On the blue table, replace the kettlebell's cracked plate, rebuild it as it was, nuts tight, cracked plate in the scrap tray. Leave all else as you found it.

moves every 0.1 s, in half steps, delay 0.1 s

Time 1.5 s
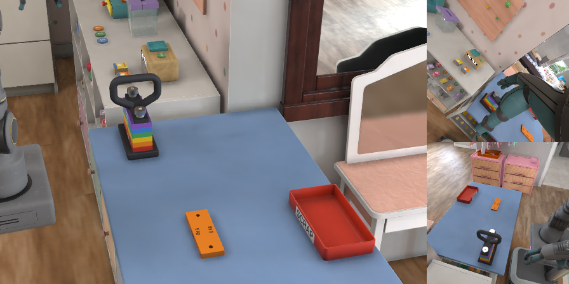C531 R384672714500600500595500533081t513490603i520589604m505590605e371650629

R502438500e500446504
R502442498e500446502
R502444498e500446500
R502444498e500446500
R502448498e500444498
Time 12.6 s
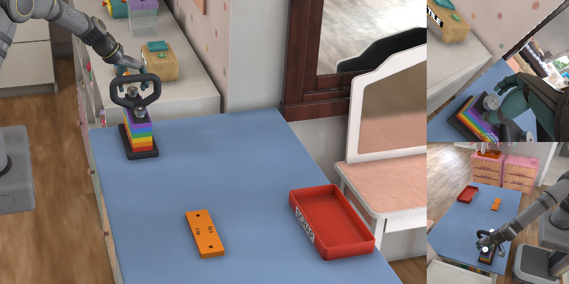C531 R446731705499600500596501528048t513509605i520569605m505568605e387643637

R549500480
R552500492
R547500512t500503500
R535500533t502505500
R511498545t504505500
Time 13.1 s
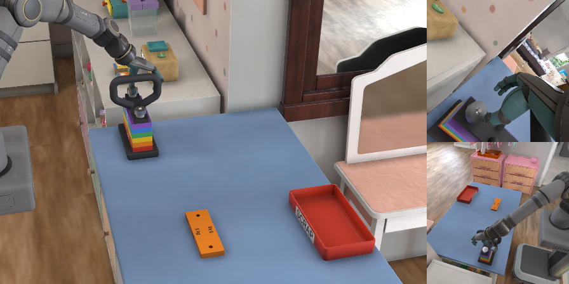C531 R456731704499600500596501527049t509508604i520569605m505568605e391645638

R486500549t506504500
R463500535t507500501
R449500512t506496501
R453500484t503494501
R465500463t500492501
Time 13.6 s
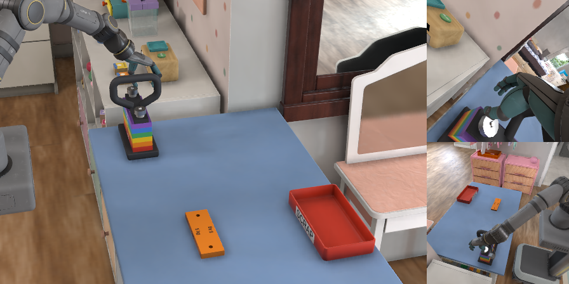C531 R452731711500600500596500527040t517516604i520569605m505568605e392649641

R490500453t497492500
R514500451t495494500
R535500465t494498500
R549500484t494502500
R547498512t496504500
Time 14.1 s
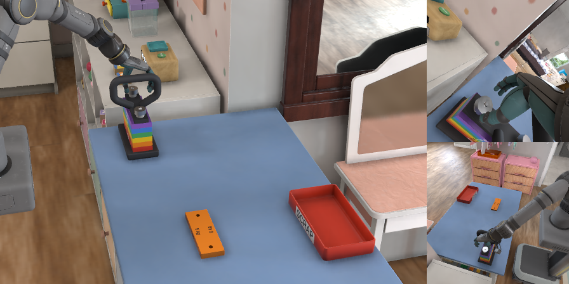C531 R452731703500600500596500527052t514504605i520569605m505568605e389644638

R535500533t499506500
R511498545t502506500
R486500547t505506500
R463500535t508502500
R449500514t508497500
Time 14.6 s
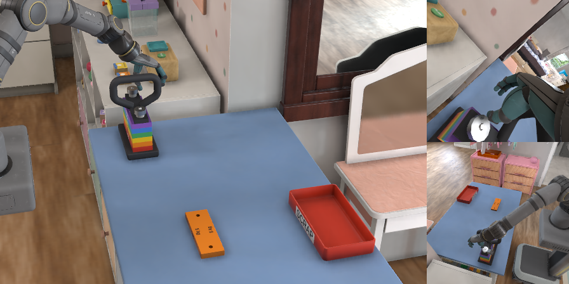C531 R456731709500600500596501527040t508516604i520569605m505568605e393649640

R451502486t505493501
R463500463t501490501
R488500451t498491501
R514500449t495493500
R535500463t494497500
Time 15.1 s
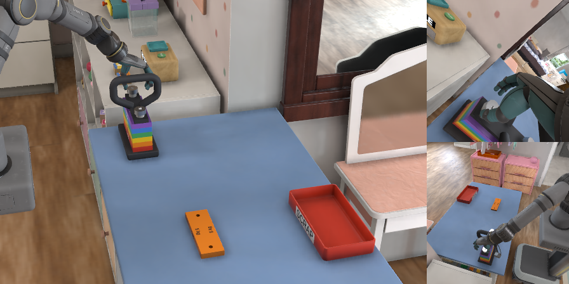C531 R449731706500600500596500527049t518507604i520569605m505568605e388645639

R549500484t494501500
R547500510t496504500
R535500533t499506500
R511498545t502507500
R486498547t505506501
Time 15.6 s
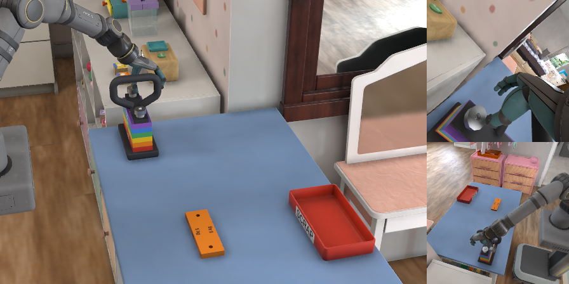C531 R457731706500600499596501527049t506507604i520569605m505568605e392647639

R463500535t508503501
R447500514t508498501
R451502486t505494501
R463502463t502490501
R490500451t499491500
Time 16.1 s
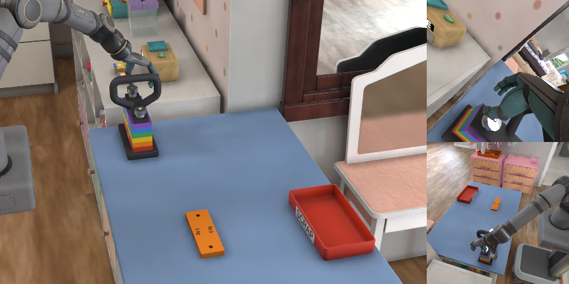C531 R450731710500600500596500527041t518515605i520569605m505568605e390648641

R514500449t495493500
R535500463t494497500
R549498484t494501500
R547500511t495505500
R534500531t498507500
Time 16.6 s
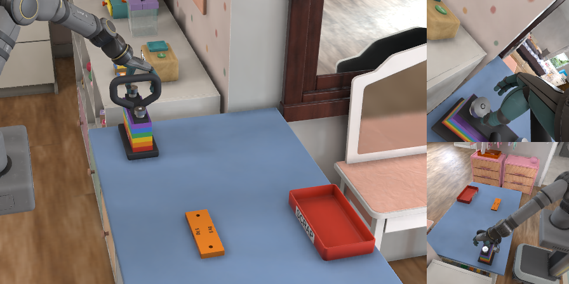C531 R454731703500600500596500527053t511503604i520569605m505568605e390644638

R511500545t502508500
R486498547t505506500
R463500535t508503500
R447500514t508497500
R453502484t505494501
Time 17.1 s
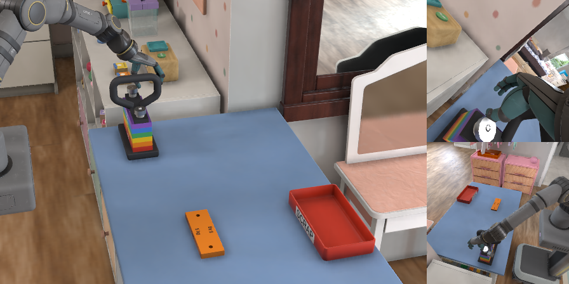C531 R454731711500600500596500527039t512518604i520569605m505568605e392649641

R463500461t501494501i500499500m500499500
R473496458t497497501i500497500m500498500
R475494466t494499500
R478492480t493502500
hold
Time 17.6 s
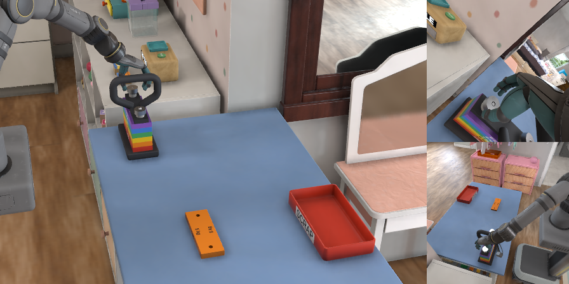C531 R447731705500600500596500527043t514511605i520566605m505567605e387644639

R492496497t499501500
hold
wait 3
R502500498t501503500i500497500m500497500
Rt501505500i500495500m500495500
Ri500495500m500495500
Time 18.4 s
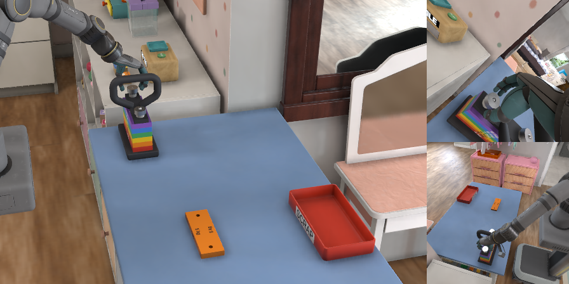C531 R445730705500600500596500527041t512513605i520565605m505566605e386643638

Rt500504500i500495500m500495500
R500500498t500504500i500495500m500495500
Rt500504500i500495500m500495500
Rt500504500i500499500m500495500
Rt500501500i500499500m500499500
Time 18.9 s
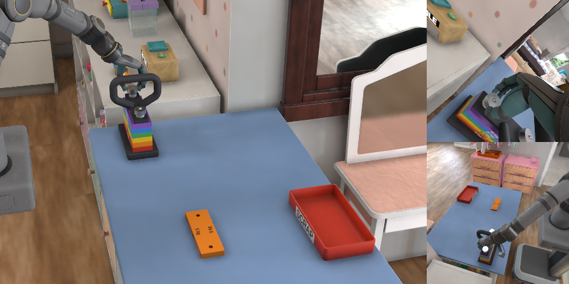C531 R445730705500600500596500527027t513519605i520558606m505558606e386643638

Rt500507499i499496499m500497499
Rt501512497i499492498m500494497
Rt501511497i499493498
R502496498t501511497i499492498m500493498
R500490498
R500486498
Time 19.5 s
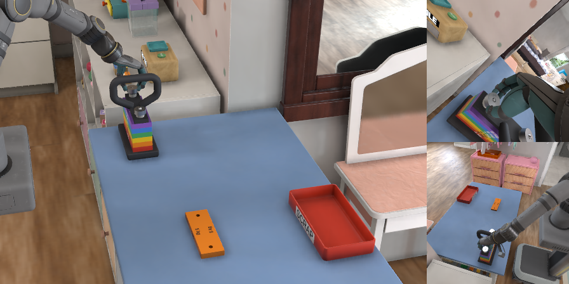C531 R445730705500600500596500527025t513521604i520558605m505557605e386643638

R500486498m500494498
hold
Rt501513497i499491498m500493498
Rt501511498i499492499m500494498
R500496498
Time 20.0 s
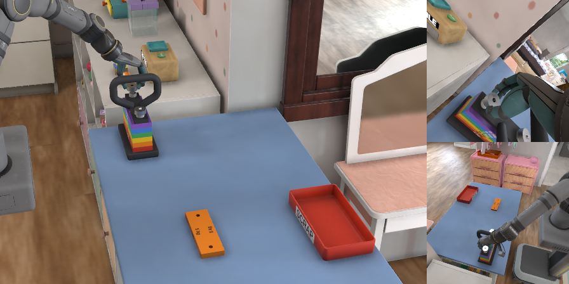C531 R445729705500600500596500527024t513521604i520558605m505557605e385642637

Rt501513497i499492498
Rt501511497
R500488498t501514496i499491497m500493497
R500472498t501516496m500492497
R500442498i499490497
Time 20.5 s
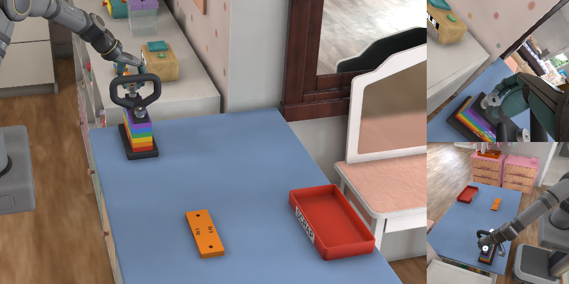C531 R445728705500600500596500527024t513520604i520557606m505557605e385642637

R500410498
R506386496500502500500t501511497i499493498m500495498
R511374491t501513497
R524386478t502514496i498492498m500494498
R543418461500500500500t502516496m500493498
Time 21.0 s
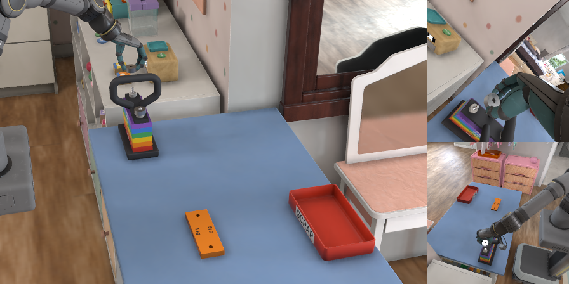C531 R446711705500600500596500526024t513520604i521557605m505556605e384637631

R566462441t502517496i499491498
R585506425i499491498
R596536417
R600552412
R600556410
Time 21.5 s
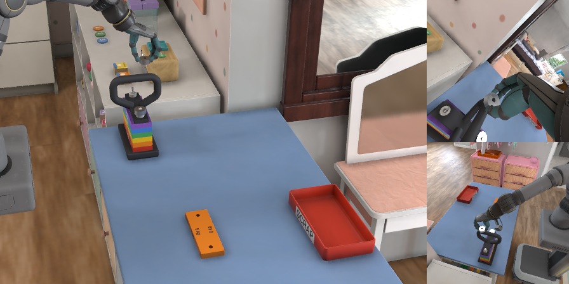C531 R458704694500600500596500526024t513521604i520557605m506557605e387634625

R600558410
R600558410t501514497i499492498m499494498
R600558410t501511497i499493498m500495498
R600558412
R600558412m500495498
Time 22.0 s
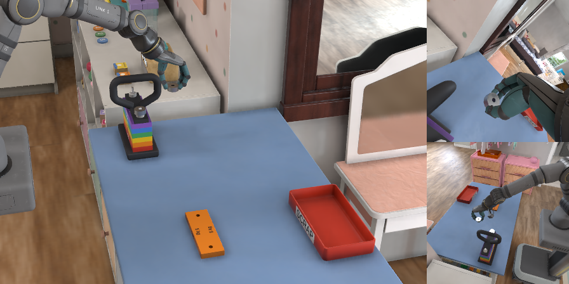C531 R479716676500600500596500526024t513520605i521557605m505557605e397638622

R600558412t501512497
R598558412t501514497i499493498m500494498
R596560413t501516496i499492498m500494498
R594566415t502517496i498491498m500493498
R586578421
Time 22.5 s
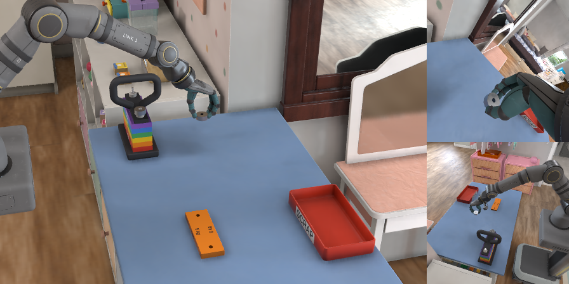C531 R499728659500600500596501526024t513520604i521557605m506556605e412646617

R573598434
R553614452
R530628472
R513622487
R504604496
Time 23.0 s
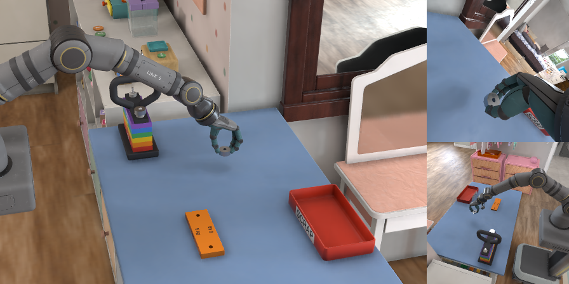C531 R513748646499600500596501526024t514521605i520557606m506557605e425662612

R502576498
R500550500
R498530500t500508498i500495499m500496499
Rt499500500i500499500m500499500
Rt500499500i500501500m500501500
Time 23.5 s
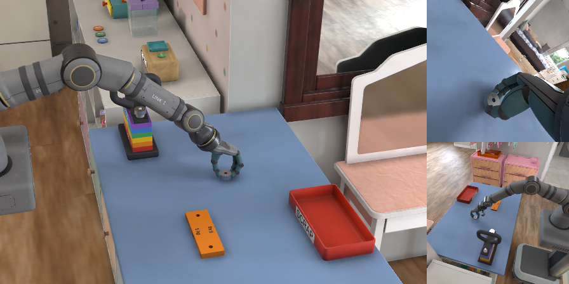C531 R513764646500600500597500526024t514520605i520557606m506557606e428672614

R500500498t500499500i499502500m500502500
Rt500499500i500503500m500503500
Rt500498500i500503500m500503500
Rt500494500i500507500m500507500
Rt500495500i500505500
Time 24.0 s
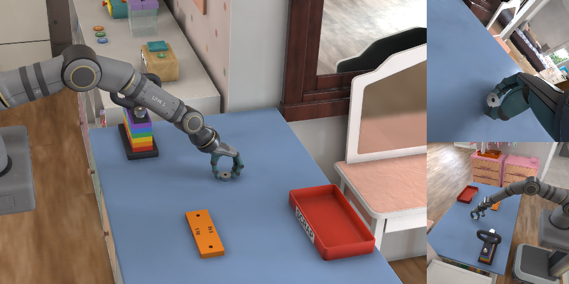C531 R513765646500600500597500526030t513518605i520561606m506560606e428673614

hold
hold
hold
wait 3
R500478500
R498456502
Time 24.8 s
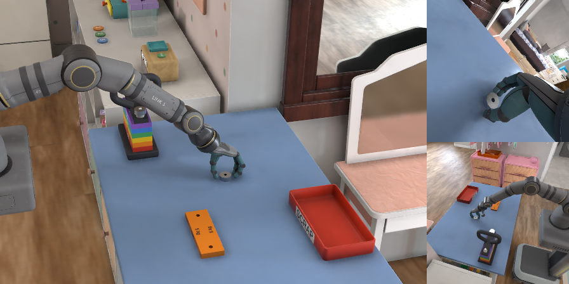C531 R513765646500600500597500526040t513513605i520566606m506566606e428673614

R487422511
R472402522t500502499i500498499m500499499
R451394542t500502500m500498500
R434402557m500498500
R421412568e434418531
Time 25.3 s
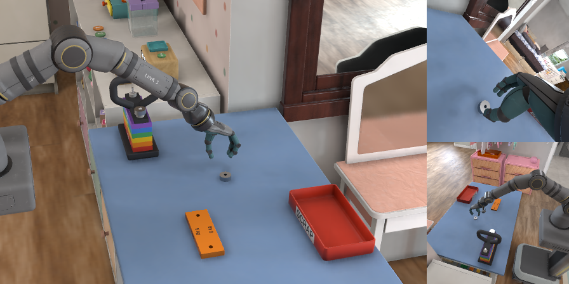C531 R508748650500600500596500526037t513514604i520564605m506564605e423661615

R415418573
R413420575
R411422575
R412422577
R411422575
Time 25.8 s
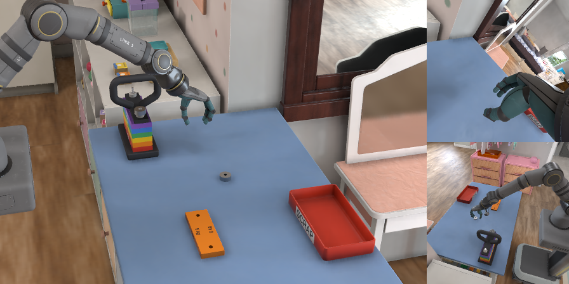C531 R491732665500600500596500526036t513515605i520564605m506564606e409646622

R411422575
R413422575
R413422575
R414422577
R413422575
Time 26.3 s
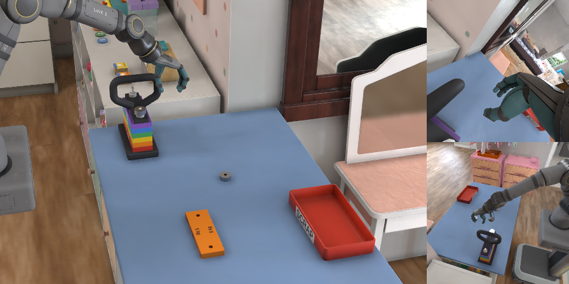C531 R473716681500600500597500526036t513515605i520564605m506563606e395638625

R413422575
R413424575
R413428575
R419446570
R427474564
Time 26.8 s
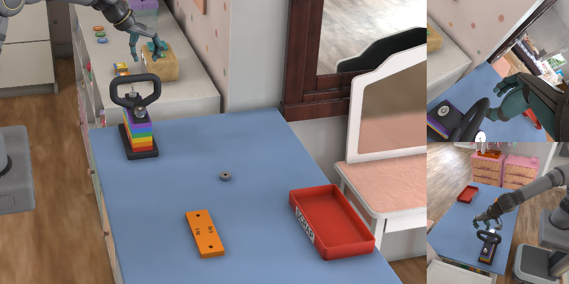C531 R455701696500600500597500526036t513515605i520564605m506563606e385634626

R443524548
R462568533
R481606515
R492622505
R498616500
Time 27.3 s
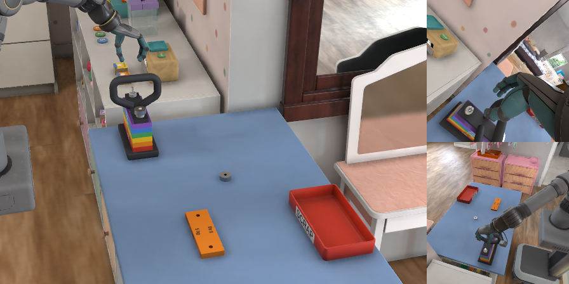C531 R446710705500600500596500526036t513515605i520564605m506563606e383636631

R500596498
R500562498
R502532498
hold
hold
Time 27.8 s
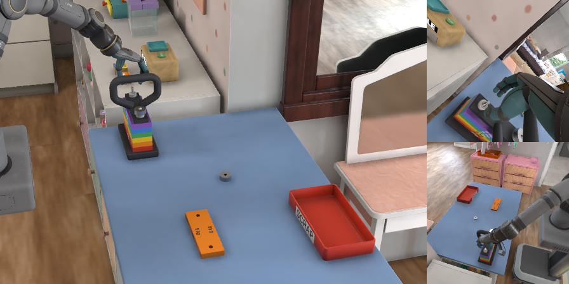C531 R445725705500600500596500526036t513515605i520564605m506563606e383641637

hold
hold
R502514498t499501500i500499501m500499500
R502530498t500505499i500499500m500497499
R502544498t500502500m500497500
R500546498t500502500i500499500m500499500
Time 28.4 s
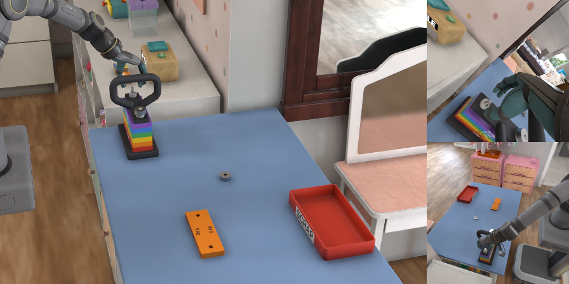C531 R445729705500600500596500526033t513517604i520563605m506562605e384642638

R500536498t500505500i500497500m500498500
R500522498t499500500i500501500m500499500
Rt500504499i500498500m500497499
R502502498t500499500m499500500
Rm500501500
